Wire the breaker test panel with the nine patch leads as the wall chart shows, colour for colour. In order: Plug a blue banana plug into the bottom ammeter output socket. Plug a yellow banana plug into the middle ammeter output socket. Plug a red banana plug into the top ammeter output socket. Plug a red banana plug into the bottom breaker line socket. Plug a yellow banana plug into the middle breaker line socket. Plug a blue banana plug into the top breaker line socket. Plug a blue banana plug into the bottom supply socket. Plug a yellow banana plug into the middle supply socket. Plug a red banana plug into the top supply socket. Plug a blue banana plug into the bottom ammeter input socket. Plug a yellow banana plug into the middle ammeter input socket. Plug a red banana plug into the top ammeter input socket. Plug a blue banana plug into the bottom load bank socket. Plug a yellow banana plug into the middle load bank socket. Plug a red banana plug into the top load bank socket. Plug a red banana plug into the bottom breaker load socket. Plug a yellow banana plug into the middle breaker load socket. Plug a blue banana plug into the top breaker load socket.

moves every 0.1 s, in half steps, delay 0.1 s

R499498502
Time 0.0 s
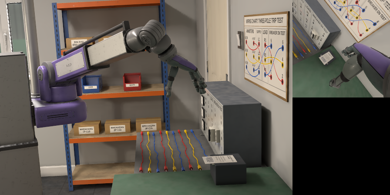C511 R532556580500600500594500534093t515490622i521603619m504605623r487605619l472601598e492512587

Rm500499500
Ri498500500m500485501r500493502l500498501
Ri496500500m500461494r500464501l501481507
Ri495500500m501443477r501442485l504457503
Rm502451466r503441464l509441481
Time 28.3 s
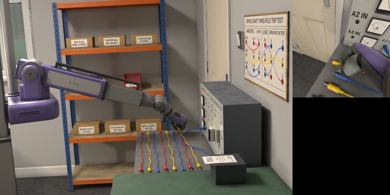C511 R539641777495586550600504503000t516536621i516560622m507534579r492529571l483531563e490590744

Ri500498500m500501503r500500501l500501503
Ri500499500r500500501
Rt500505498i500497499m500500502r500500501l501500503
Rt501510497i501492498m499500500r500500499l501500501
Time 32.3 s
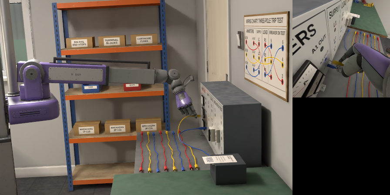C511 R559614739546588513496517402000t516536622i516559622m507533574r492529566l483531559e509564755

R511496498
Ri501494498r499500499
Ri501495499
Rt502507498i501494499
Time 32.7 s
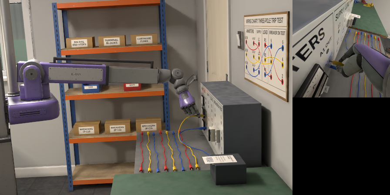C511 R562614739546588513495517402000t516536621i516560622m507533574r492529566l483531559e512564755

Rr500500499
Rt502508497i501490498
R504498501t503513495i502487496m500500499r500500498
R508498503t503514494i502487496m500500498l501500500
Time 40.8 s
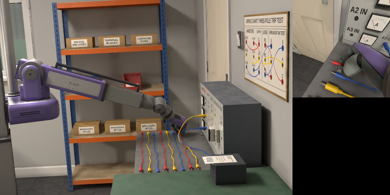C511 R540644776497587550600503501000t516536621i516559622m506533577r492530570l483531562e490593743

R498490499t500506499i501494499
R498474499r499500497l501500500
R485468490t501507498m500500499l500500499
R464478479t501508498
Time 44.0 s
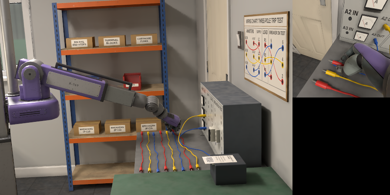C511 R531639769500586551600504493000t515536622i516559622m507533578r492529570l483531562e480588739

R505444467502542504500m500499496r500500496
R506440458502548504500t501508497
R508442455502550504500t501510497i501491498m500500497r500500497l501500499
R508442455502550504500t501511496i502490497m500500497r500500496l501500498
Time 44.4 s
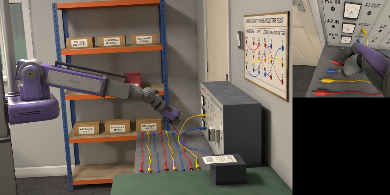C511 R533627762514586550592508462000t516536621i516559622m507533574r492529567l483531560e475577741

R510442456502548504500t501513496i502488497m500500497
R510442456502550504500t501514495i502486496r500500497l500500499
R510442456499550504500t502515494i502485495
R510442456499550504500m500500499r499500498
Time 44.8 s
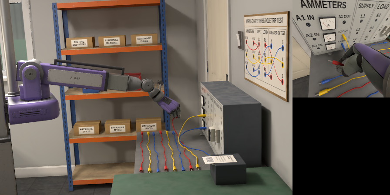C511 R536615753527585544574511433000t515536622i516559622m507533571r492529565l483531557e475567743

R510442456502550504500t502516494l501500500
R513446458502548504500
R518450462501548506500
R527458470501550506500
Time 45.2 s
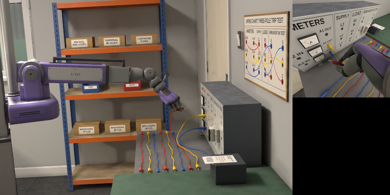C511 R539604744538586534546514413000t516537622i516559622m507533570r492529564l483531557e479557745

R535466475502550504500
R545476482502548504500
R551482488501546506500
R545490496499538504500
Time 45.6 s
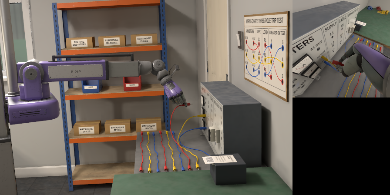C511 R548599740545586521514517402000t516537622i516559622m507533570r492529564l483531557e494552751

R534496499501526503500
R520498499500514500500
R508498498500506500500t502511496i502490497r500500498
R500498500500502500500t501507498i501494499r500500499
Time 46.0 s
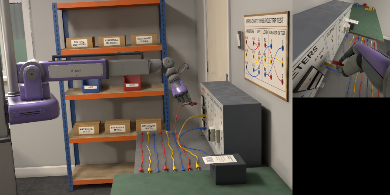C511 R553599739547587515501517401000t516537622i516559622m507533570r492529564l483531557e502551754

R498498499m500500501r500501499l501500502
Rm500500502r500501500
Rm500500503l501500503
hold
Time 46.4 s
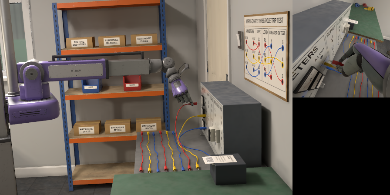C511 R553599739547587515500517401000t516536622i516560622m507533573r492529565l483531558e502551754

R501498498
R513498499501504503500t501508497r499500500
R524496499501508506500
R529496500500508507500
R527496499498506506500
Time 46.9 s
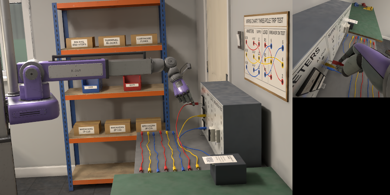C511 R557598739545588514497517402000t516536622i516560622m507533573r492529566l483531559e508550755

R523496498501504503500
R516498498
hold
R501498498
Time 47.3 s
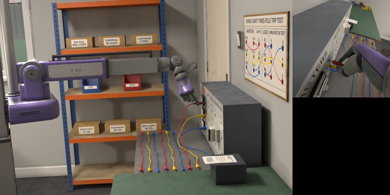C511 R561598739543589513494517402000t515536622i516559622m507533573r492529567l483531559e513550755

hold
hold
hold
R504498501t502512495i501490497
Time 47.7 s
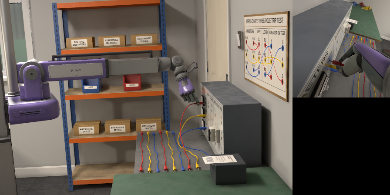C511 R561598739544589513494517402000t515536622i516560622m507533573r492529567l483531559e513550755

R508498503t503515494i502486496m500500499r500500497l501500500
R511498502m500500498l500500499
R514498500t504517493i503482494
R516498498t505520491i504480493m500500498l501500499
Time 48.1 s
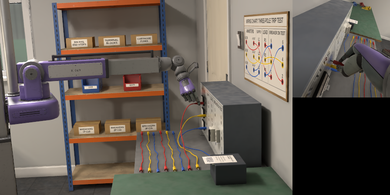C511 R563598740543589513494517402000t515537621i516559622m507533572r492529565l482531558e515550756

R514498500t504523489i504477491r500500498
R515498503t506525487i503473489
R518500502t508527485i502470486
R518502502t510528485i504469486
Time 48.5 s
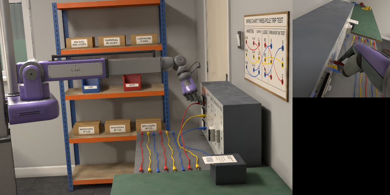C511 R565598740543589513493517402000t511539620i516560622m507533571r493529564l483531557e518550756

R519502500m500500499
Rt512527485i506470487
hold
hold
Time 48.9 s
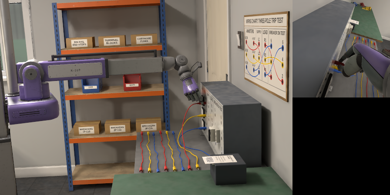C511 R566598740543589513493517402000t512540620i516560622m507533570r493529564l483531557e519550756

R504502501
R498502499
R496502499
R494500498
R496500499
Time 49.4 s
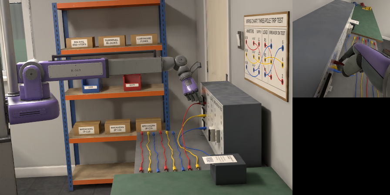C511 R566598740544589513494517402000t514539621i516560622m507533570r493529564l483531557e517550756

R496500499
hold
R498500499
hold
Rt510528485i506470487
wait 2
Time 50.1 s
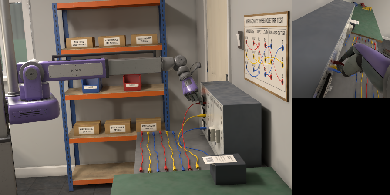C511 R566598740544589513494517402000t514539621i517560622m507533570r493529564l483531557e517550756

Rt506515493i503484495
Rt500501500i500501500r500500501l500500501
Rt500499500r500500501l499500500
Rr500500499l501500500
Rt500500499i499500500r500500499l501500500
Rt500499499
Rt500495500i499504501m500500501r500500501l500500501
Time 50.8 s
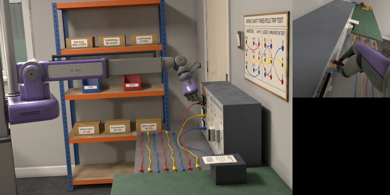C511 R566598740544589513494517402000t514536621i516563622m507533570r493529564l483531557e517550756

Rt501490501i499508501m500502505r499500505l500500502
Rt501492501i499506501m500501510r499501510l500500509
Rt501496501i500502500m500502512l500500506
Ri500499500r500501504l500500506
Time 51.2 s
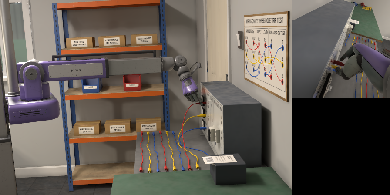C511 R566598740544589513494517402009t515528622i515569623m507534580r492530573l483531564e517550756

Rm500502504r499502504l500502507
R493490500m500501503
R484476499m499501503l500501502
R462466499496494502500l500501502
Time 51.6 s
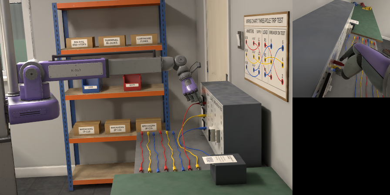C511 R564596740544589513494517402009t515528622i515568623m506536585r491532578l482532569e516548756

R436466499490486508500
R417474495483476515500t500501500i500498500m500500501l500500502
R407486489478466519500t501507498i501492499m501500500r500499499l500500501
R414502470476460522500t500501500i500498500m500500501r500499500
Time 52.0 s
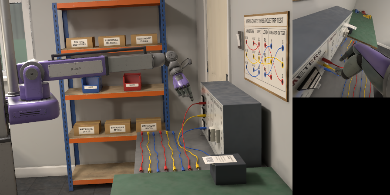C511 R549591739534594509509507401006t515530622i515565623m506536586r491532578l482532570e501544756

R433518446475458524500t500503499i500496499
R458532422472460525500t500499501i500502500
R473542406473460523500r500500499
R482546400473460523500t500499501
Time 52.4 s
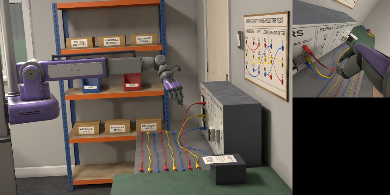C511 R538598724516599498538492408004t515531622i516564622m506536587r491531579l482532570e491550745

R485546399476462522500
R489548397474462521500
R492548396474462521500
R495548396474460521500
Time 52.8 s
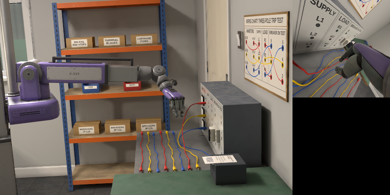C511 R535608703503598483564485425005t515530622i516564622m506536587r491531578l482532570e488560729

R497546395474460521500
R501544397474462521500
R504546395474460521500
R511546397474460521500
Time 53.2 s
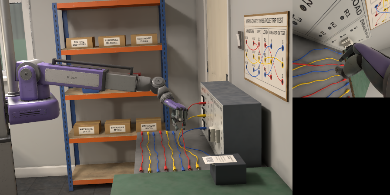C511 R535617681495593464585485449005t515530622i516564622m506536587r491531578l482532570e488569712

R514544395474460521500
R518544397475462520500
R517544398475462520500
R512548405475462520500
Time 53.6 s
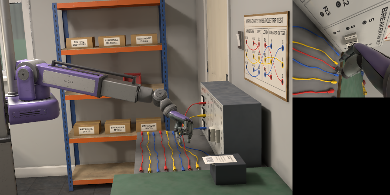C511 R538627659493584446597493477005t515530622i516564622m506536587r491531578l482532570e490578695

R508550415478464519500
R505546431481470514500
R502534453487480508500
R500522471491488506500
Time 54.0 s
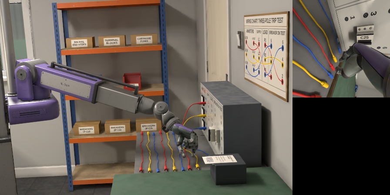C511 R540636644497575434600502498005t515530622i516564622m506536587r491531578l482532570e491587682

R499510487
hold
R498498499
hold
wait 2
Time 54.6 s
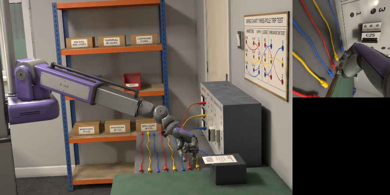C511 R540637642497574433600504500005t515530622i516564622m506536587r491531578l482532570e491589680

R499506494
R499514487
R499522487
R499524494t500502500i500504501
R496522499i500501501
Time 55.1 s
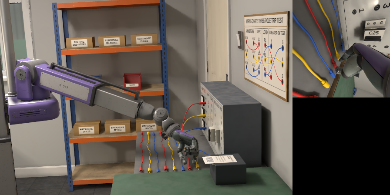C511 R540641640497574433600504500005t515530622i516565622m506536587r491531578l482532570e491593678

R493516500i500499500
Ri500496500
Rt500505498i500496499m500500499r500500498l501500500
Rt500509497i500494499m501498496r500499496l501499497
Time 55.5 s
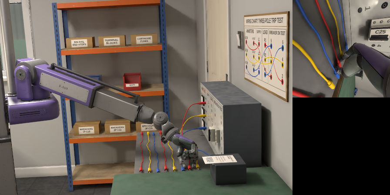C511 R539644640497574433600504500003t515532622i516564623m506536587r491531578l482532570e490595678

Rt500508498l501499496
Ri500496500m500498496r500499496l502499496
Ri501495499m500498496r500499496l502500496
Rt501505499i501495499m500498496r500499496l501500497
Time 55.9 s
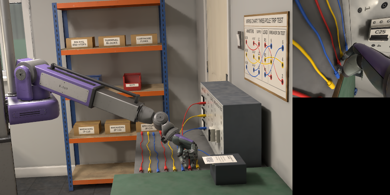C511 R539644640497574433600504500000t515537621i516561622m506534583r491530574l483531565e490595678

Rt501506499i501495499m500499496r500499496l500500497
Rm500499496r500499496l500500498
Rt501507498i501494499r500499496l501500498
R500496500m500500497r500500496
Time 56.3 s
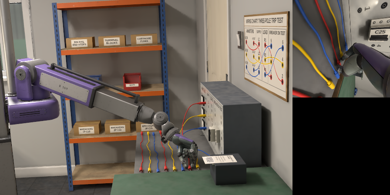C511 R539643640497574433600504500000t515538622i516561622m506532578r491529570l483531561e490594678

R498484499m500500497
R493470496t501507498m500500497r500500497l500500499
R476472482
R462486467m500500498r500500497
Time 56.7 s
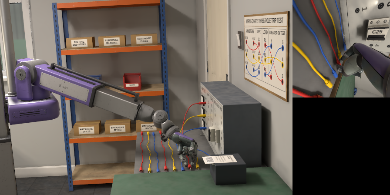C511 R538640639497574433600504500000t515538622i516561622m507532575r492529568l483531559e489591677

R463500466500498500500
R472506477
R486506488
R495502497
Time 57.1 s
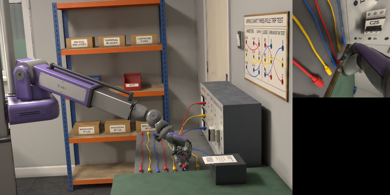C511 R532640633498574433600504501000t515538622i516561622m507532573r492529567l483531559e483591673

hold
hold
hold
hold
hold
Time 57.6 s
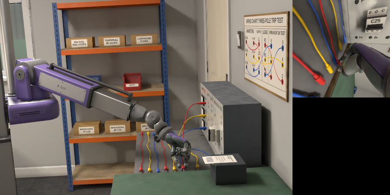C511 R532640633498574433600504501000t515538622i516561622m507532573r492529567l483531559e483591673

R499498502
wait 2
Rt501508497r500501498
hold
R500500500t501507497i500496499
R500504500t501506498i500497499m500500501r500500499l501500502
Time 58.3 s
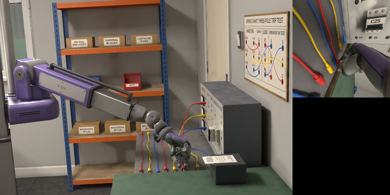C511 R532640633498574433600504501000t515538622i516561622m507532573r492530566l483531558e483591673

R500506500t501504499i500498500m500501503r500500501l501500503
R497506501t501503499i500498500m500501504r500500503l501500505
Ri500498500m500501505r499500503l500501505
Rt501502500i500498500m500501504r499500503l500501505
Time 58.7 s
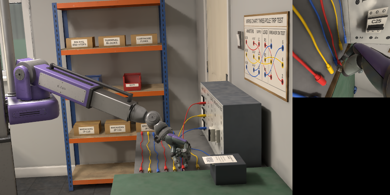C511 R532641633498574433600504501000t514538622i516562622m507533577r492530570l483531562e483592673

Ri500499500m500501504r499500502l500501504
Rm500501503r500500502
Rt502507498i501494499l500500503
Rt502509496i501492498m500499498r500500497l501500499
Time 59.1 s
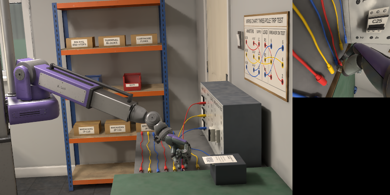C511 R532641633498574433600504501000t515538622i516562622m507535581r492530574l482531566e483592673

Rt502507497i501493499m500499496r500499496l501500497
Rm500499496r500499496
R501492503500494500500m500499496r500499496l501500498
R502480508500484500500l501500498
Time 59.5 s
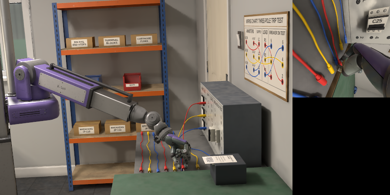C511 R532641633499574433600504503000t515538622i516561622m507533577r492529570l483531562e483592673

R501470517499474502500
R500464529498462503500m500500499r500500497
R502468540498454503500t501509497i501493499m500500498l501500499
R507478548498452503500t501511496i501491498m500500497r500500497l501500498
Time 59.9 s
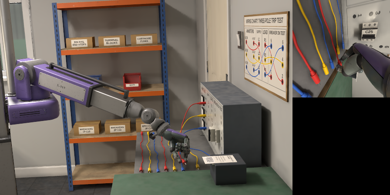C511 R533635639514573433596506527000t516538622i516561622m507533575r492529568l483531560e478586672

R508486553498452503500t501512495i501490497m500500497r500500497
R510492557499450504500t502514495i502489497m500500497r500500497
R509494559499450504500t502515494i502487496r500500497l500500499
R511494560498450503500i502486496
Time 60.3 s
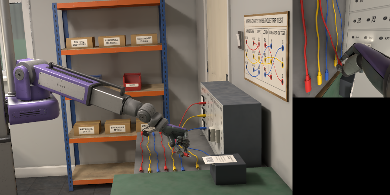C511 R536633651533573440581510557000t515539621i516561622m507533571r492529565l483531558e476584673

R511492560498450503500i502485496
R512494558499450504500
R514494552499450504500
R519494548499450504500
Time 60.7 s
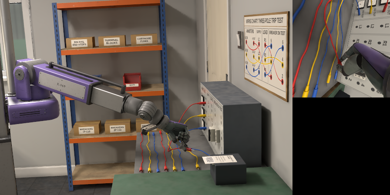C511 R539631663550573453556514582000t515539621i516561622m507533571r492528564l483531557e478582672

R525496538499450504500
R532498531499452504500
R539498521499452504500
R546498514499452504500
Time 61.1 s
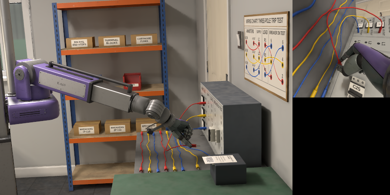C511 R546631671561574472525516595000t515539621i516561622m507533571r492528564l483531557e488581668

R546498504499458504500
R536498500499468504500
R523498498499480502500
R510498499500490500500
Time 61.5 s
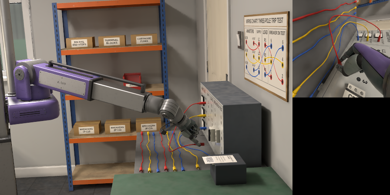C511 R554631672565575486501517598000t515539621i516561622m507533571r492528564l483531557e501580662

R503498499t502513495i502488497m500500499l501500500
Rt502508497i501493499
Rt501507498i501494499m500500501r499501499l501500501
Rm500500502r499501500l501500502
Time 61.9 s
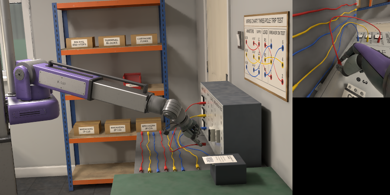C511 R554631671565575487500517599000t516538622i516561622m507533570r492529564l483531557e502581661

Rt501508497m500500503l501500503
Ri501495499
hold
R504498501500498500500
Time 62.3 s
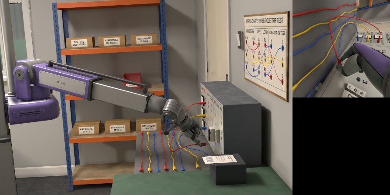C511 R554631671565575487500517599000t516538622i516562622m507533573r492529566l483531558e502581661

R516498501
R528500502499496497500
R531500501
R526498500499498497500
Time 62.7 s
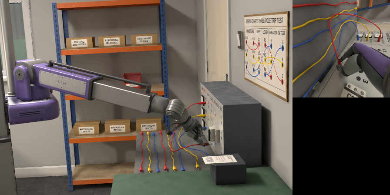C511 R559631672566574488498517598000t516538622i516562622m507533573r492529566l483531558e507581661

R519496500
R512498500
Rt501507497m500500501r500500499l501500502
hold
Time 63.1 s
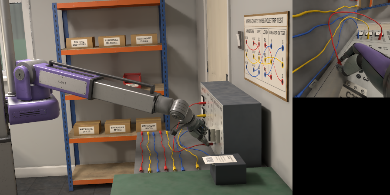C511 R562631672566574489498517598000t516538622i516562622m507533573r492529566l483531559e510581660

hold
R506498499t501509497i501492498r499500499
R509496497t501514495i501487497m500500499l501500501
R511496498t501516494i502484496m500500498r500500497l501500500
